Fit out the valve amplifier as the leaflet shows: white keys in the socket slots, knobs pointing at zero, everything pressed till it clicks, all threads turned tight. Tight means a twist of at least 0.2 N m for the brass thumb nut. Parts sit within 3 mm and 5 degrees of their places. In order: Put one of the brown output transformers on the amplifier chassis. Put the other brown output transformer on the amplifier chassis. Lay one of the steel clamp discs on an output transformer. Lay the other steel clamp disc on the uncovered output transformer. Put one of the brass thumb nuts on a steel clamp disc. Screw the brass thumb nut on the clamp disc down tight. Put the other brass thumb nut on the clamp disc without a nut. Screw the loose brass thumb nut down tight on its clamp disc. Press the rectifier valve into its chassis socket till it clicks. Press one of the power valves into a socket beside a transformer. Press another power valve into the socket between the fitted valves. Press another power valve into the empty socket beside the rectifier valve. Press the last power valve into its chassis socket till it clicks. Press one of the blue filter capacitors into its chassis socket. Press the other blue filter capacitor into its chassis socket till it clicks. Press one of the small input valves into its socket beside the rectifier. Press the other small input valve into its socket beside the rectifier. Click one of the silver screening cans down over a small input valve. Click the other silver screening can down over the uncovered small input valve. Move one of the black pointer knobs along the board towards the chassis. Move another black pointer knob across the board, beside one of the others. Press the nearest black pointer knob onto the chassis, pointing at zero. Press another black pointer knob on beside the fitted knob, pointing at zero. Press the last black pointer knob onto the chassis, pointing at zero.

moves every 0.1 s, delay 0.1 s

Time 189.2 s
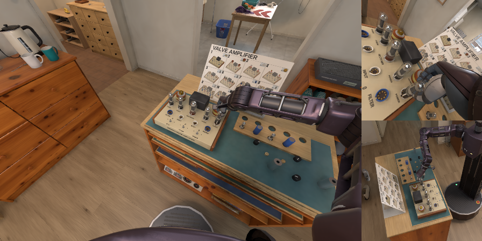C551 R547616353500600500501500600023t513521604i520556606m505556605r491536547l482535543e597555287 E505552

R499508499
R499505499
hold
R499500499
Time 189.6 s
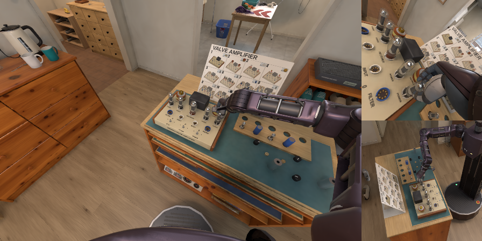C551 R547618353500600501501499600023t513521604i520556606m505556605r491536547l482535543e597556287 E505552

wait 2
Rt501518495i499491497m500492497r500500501
Rt502524492i499488496m500489496
R499504499t502525492m500488496
R499509499r500500499
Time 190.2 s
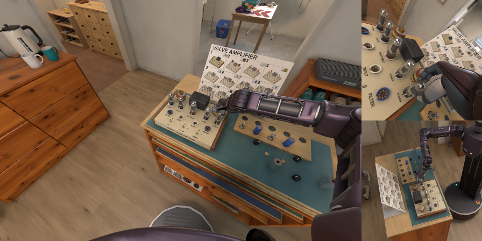C551 R547618353500600501501499600022t513521604i520555605m505556605r491536548l482535543e597556287 E505552

R499513499t503526491i498488496m500488495
R499516499t504529489i497486496m499487495
R500516500t504532486i497485495m499486494
Rt504533485i498484494m499485494
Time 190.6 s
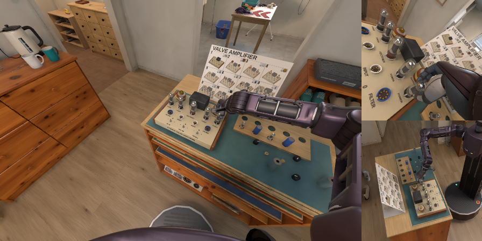C551 R547619354499600502501498600021t512522604i519555605m504555604r492536547l482535543e597558288 E505552

hold
R500514499498501500500
hold
hold
